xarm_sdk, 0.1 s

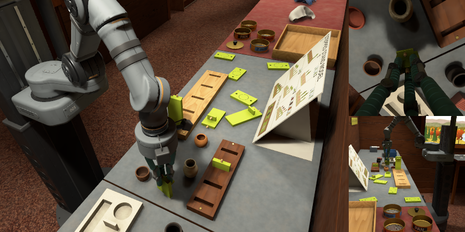R 543 -81 71, 1 1 -100, 97 24 1, 19. Base. Camera 820 -439 684, -40 65 -65, 87 48 -7
arm.set_servo_cartesian([542.7, -81.3, 71.5, 179.6, -0.3, 104.1])
arm.set_gripper_position(128)
base.move(0.0, 0.0, 0.0)

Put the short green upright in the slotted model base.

arm.set_servo_cartesian([543.7, -69.4, 105.0, 179.9, 0.1, 104.1])
arm.set_gripper_position(89)
